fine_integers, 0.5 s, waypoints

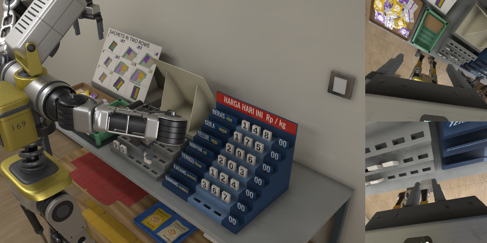R 322 -205 121, 15 1 -99, 1 -100 -1, 29. L 403 221 469, 0 0 -100, 30 -95 0, 110. Base. Camera -445 -1208 1043, 59 61 -53, 71 -70 -2
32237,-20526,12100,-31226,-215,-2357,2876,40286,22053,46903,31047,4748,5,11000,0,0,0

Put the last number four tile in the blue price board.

32961,-39781,11251,-31285,-205,-2439,1891,40297,22026,46899,31055,4750,16,11000,-1,1,0
